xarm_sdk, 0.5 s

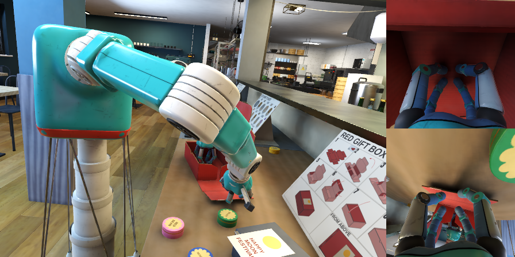R 448 -270 799, 28 55 -78, -71 67 22, 30, tips 0 -21 123, 27 0 125, 0 22 123, -22 0 123. L 456 38 771, 3 2 -100, 74 68 3, 25, tips 0 21 120, 17 0 119, 0 -17 119, -17 0 119. Base. Camera 87 -877 1180, 30 92 -26, 95 -29 10
right.set_servo_cartesian([447.9, -269.8, 799.0, 164.5, 35.6, -142.6])
right.set_gripper_position(200)
right.move_thumb(0.0, -21.5, 123.3)
right.move_index(27.2, 0.0, 125.2)
right.move_middle(0.0, 21.6, 123.0)
right.move_ring(-21.8, 0.0, 123.4)
left.set_servo_cartesian([455.7, 37.8, 771.2, 178.0, 0.0, 132.6])
left.set_gripper_position(168)
left.move_thumb(0.0, 21.2, 119.9)
left.move_index(17.1, 0.0, 119.3)
left.move_middle(0.0, -17.2, 118.9)
left.move_ring(-16.9, 0.0, 119.3)
base.move(0.0, 0.0, 0.0)

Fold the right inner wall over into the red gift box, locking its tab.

right.set_servo_cartesian([449.3, -234.0, 832.1, 172.0, 29.8, -139.6])
right.set_gripper_position(201)
right.move_thumb(0.0, -21.6, 123.3)
right.move_index(15.0, 0.0, 121.3)
right.move_middle(0.0, 22.0, 123.0)
right.move_ring(-21.9, 0.0, 123.4)
left.set_servo_cartesian([451.1, 37.0, 757.5, 179.0, -0.4, 132.5])
left.set_gripper_position(256)
left.move_thumb(0.0, 25.8, 122.7)
left.move_index(25.3, 0.0, 123.0)
left.move_middle(0.0, -25.5, 122.5)
left.move_ring(-25.7, 0.0, 123.0)
base.move(-0.1, 0.0, 0.0)
